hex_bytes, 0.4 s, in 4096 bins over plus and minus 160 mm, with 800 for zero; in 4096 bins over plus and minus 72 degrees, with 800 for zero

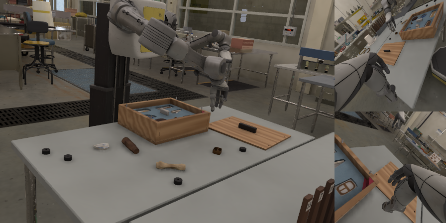R 266 382 1379, 1 100 1, 52 -2 85, 60, tips 12 12 134, 25 88 136, 7 88 136, -11 43 72. L 379 316 1917, 0 100 0, -15 0 99, 23, tips 15 -24 123, 17 -78 124, 7 -47 80, -11 -43 71. Base. Camera 529, 3 30 95, 99 -10 0

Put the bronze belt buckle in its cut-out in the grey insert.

6324F19E07FA80678A71E7FD81B8007F97E18007FF7E480180080D7FF800800800800800800C70800800800800800800800800800800800800800800800
